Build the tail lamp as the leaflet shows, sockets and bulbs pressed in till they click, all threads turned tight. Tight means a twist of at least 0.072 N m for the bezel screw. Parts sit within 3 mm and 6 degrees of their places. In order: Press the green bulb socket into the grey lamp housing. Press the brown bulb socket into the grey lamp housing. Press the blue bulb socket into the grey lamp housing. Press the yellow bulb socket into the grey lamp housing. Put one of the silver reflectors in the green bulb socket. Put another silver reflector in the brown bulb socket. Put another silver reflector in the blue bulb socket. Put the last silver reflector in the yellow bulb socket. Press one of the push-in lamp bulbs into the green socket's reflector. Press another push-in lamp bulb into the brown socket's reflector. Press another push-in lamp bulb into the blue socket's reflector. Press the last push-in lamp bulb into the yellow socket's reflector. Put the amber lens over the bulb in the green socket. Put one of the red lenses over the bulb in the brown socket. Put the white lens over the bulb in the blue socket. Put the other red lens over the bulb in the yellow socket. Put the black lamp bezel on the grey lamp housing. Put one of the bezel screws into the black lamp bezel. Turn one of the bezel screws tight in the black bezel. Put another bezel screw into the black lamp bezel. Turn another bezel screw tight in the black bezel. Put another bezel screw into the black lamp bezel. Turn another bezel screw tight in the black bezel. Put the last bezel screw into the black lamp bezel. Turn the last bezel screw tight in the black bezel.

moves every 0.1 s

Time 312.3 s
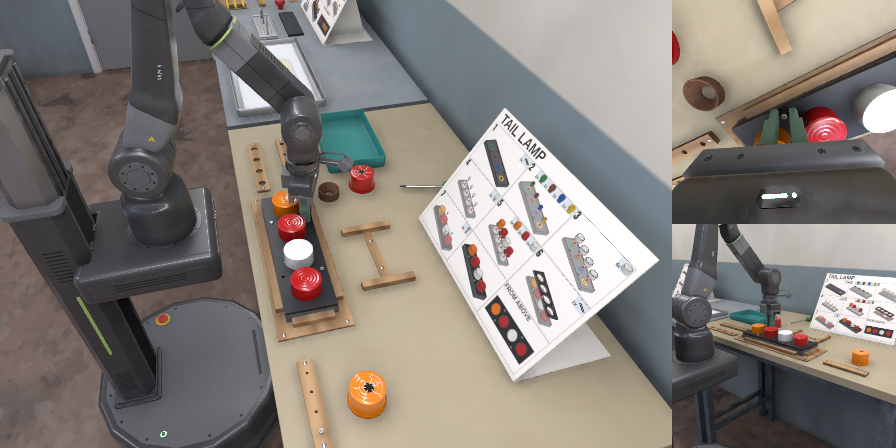C543 R485681447500600500488500401014e434545458

hold
hold
hold
hold
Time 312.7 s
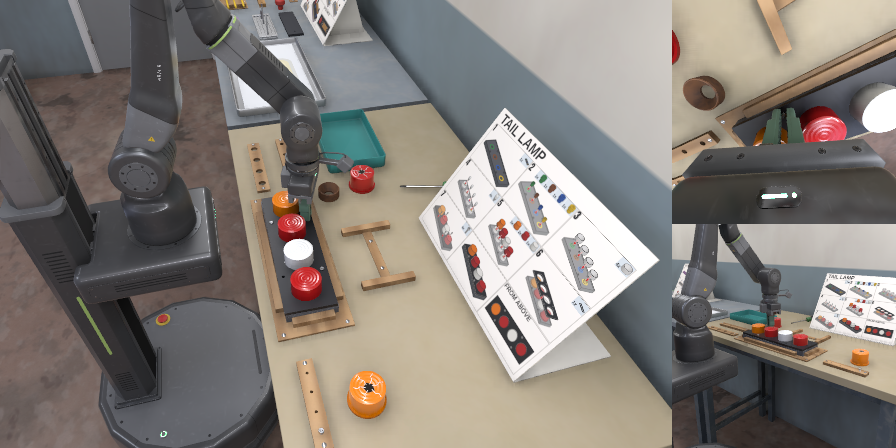C543 R484681447500600500488500401007e434545458

hold
R500500500500504500500
R500500500500523500500
R500500500500544500500
R500500500500554500500
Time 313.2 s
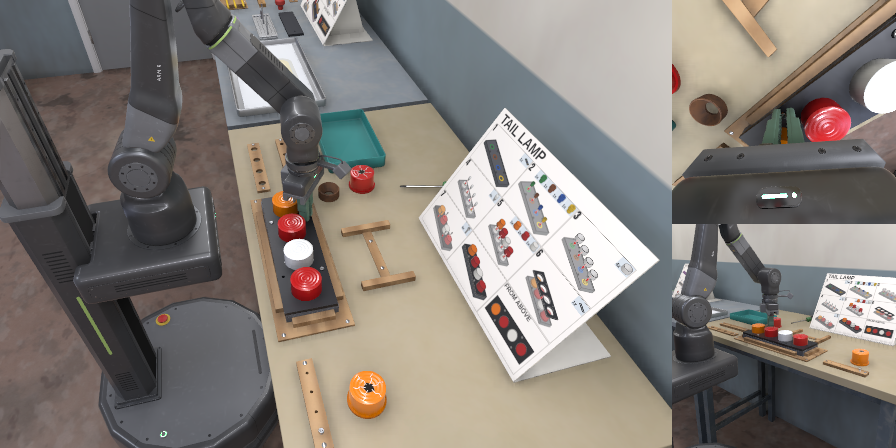C543 R484681447500600500456500410007e434545458

R500500500500556499500
R500500500500556499500
R500500500500556500500
R500500500500556500500
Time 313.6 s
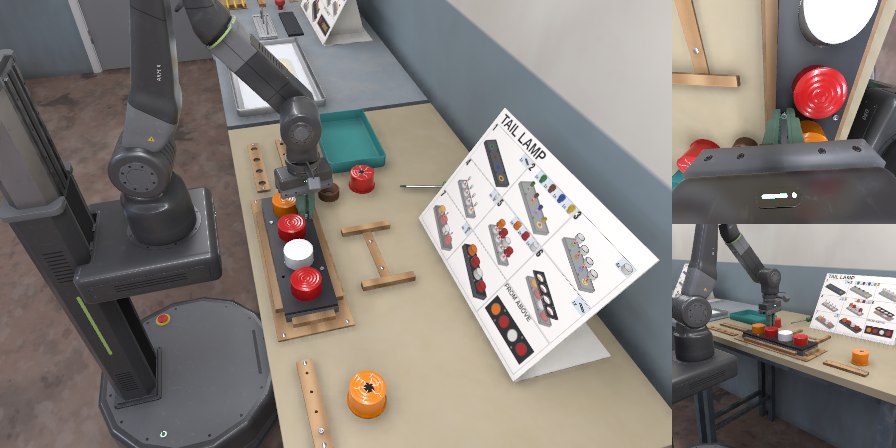C543 R484681447500600500404500472007e434545458

R500500500500556500500
R500500500500556500500
R500500500500556500500
R500500500500556500500
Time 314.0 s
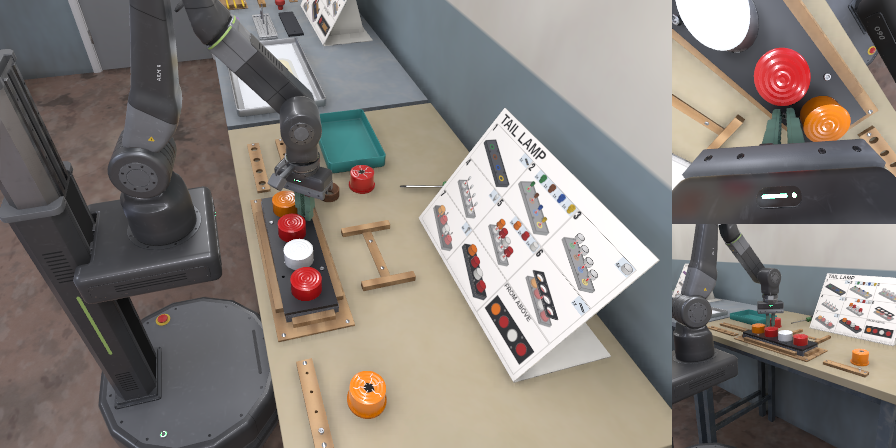C543 R484681447500600500415500553007e434545458

R500500500500556500500
R500500500500556499500
R500500500500556499500
R500500500500556500500
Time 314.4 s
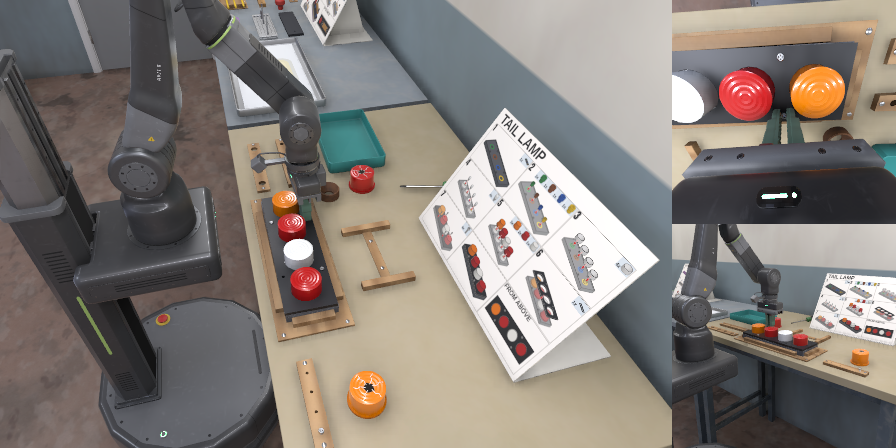C543 R484681447500600500482500598007e434545458

R500500500500556500500
R500500500500556500500
R500500500500556500500
R500500500500556499500
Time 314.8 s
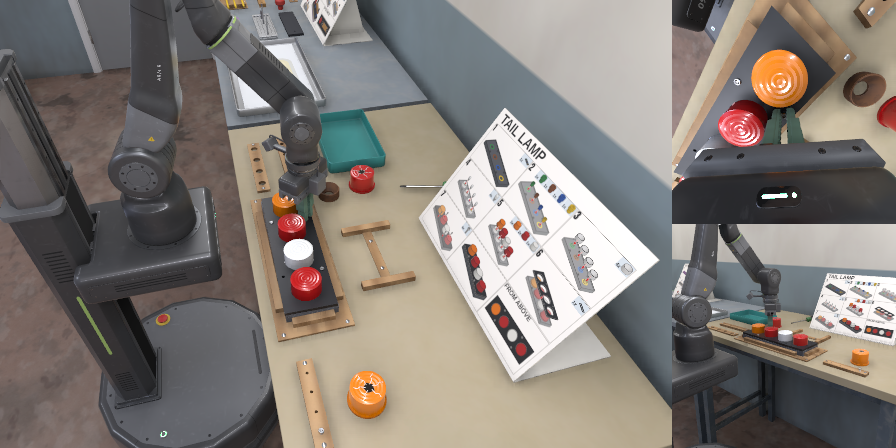C543 R484681447500600500561500579007e434545458

R500500500500556499500
R500499500500556500500
R500499500500556500500
R500499500500556500500
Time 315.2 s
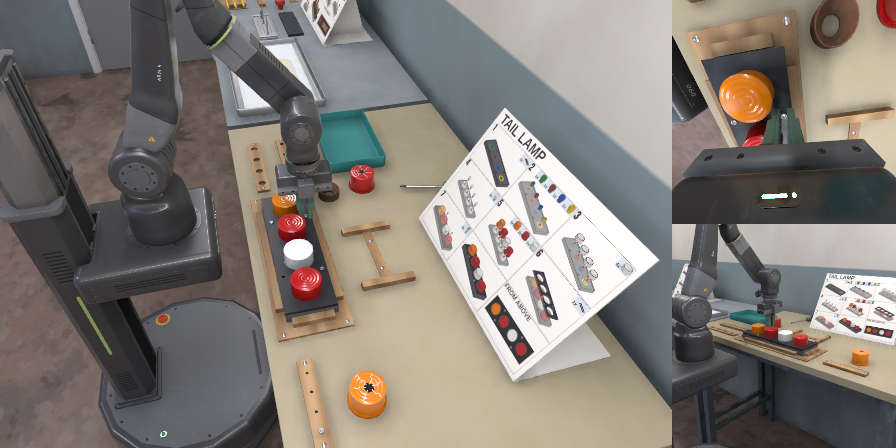C543 R484681447500600500600500507007e434545458

R500499500500556499500
R500499500500556499500
R500499499500556500500
R500499499500557500500
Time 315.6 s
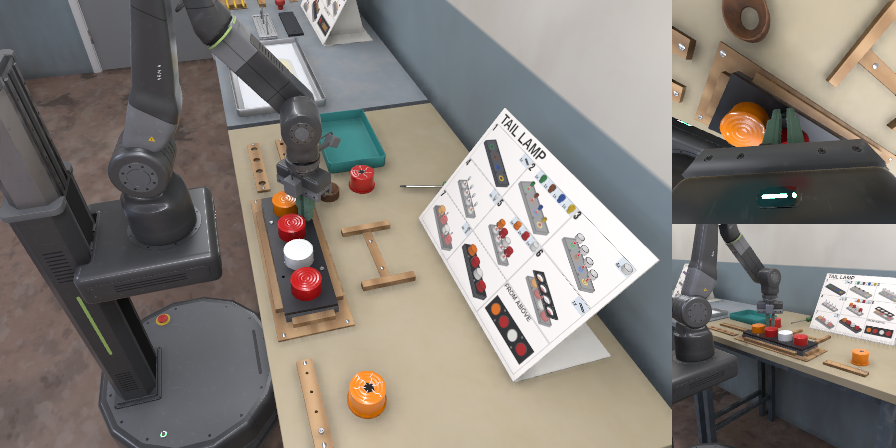C543 R484681447500600500572500431007e434545458

R500499499500553500500
R500499500500533499500
hold
hold
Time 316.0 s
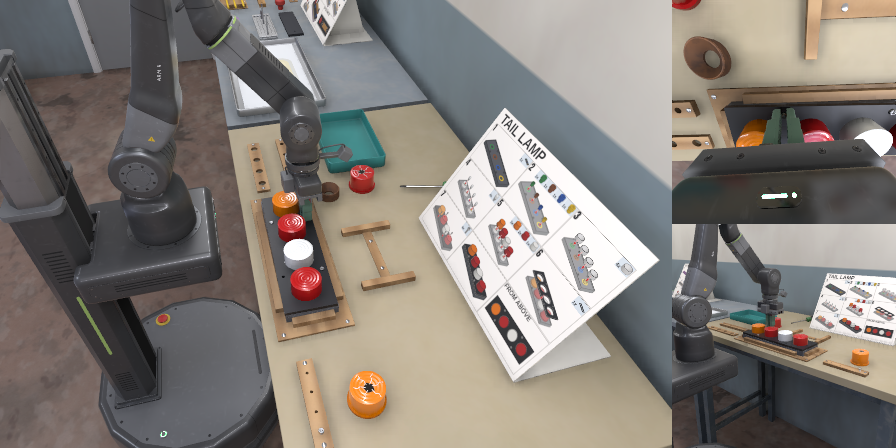C543 R484681447500600500530500405007e434545458

R500499500500500500500
hold
R500499500500500500510
R500499500500500500507
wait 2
R499500500500496500500
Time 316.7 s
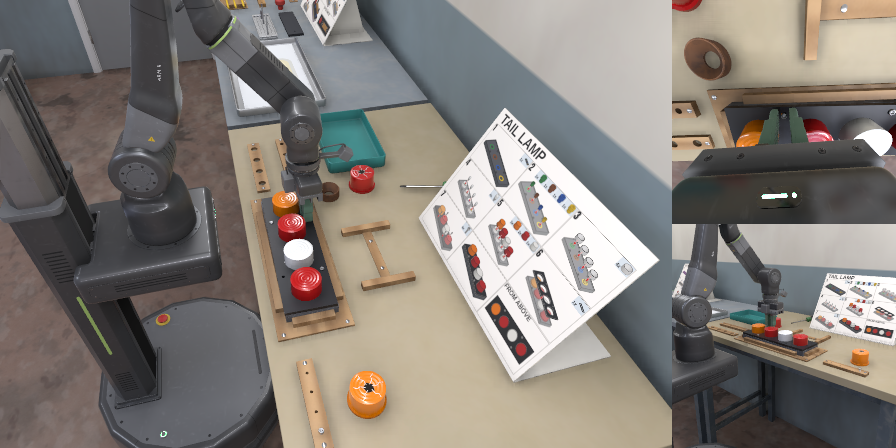C543 R485681447500600500530500404014e434545458

R499500500500477500500
R499500500500456500500
R499500500500446500500
R499500500499444500500
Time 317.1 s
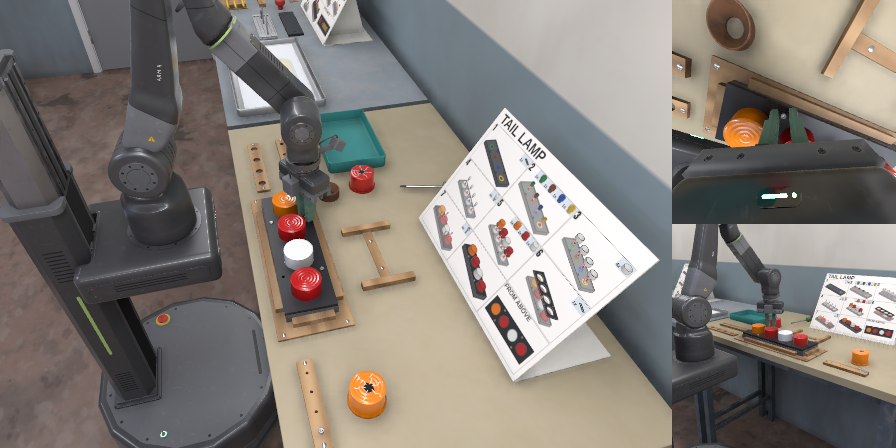C543 R485681447500600500575500434014e434545458

R499499500499444500500
R499499500500444500500
R500500500500444500500
R500500500500444500500
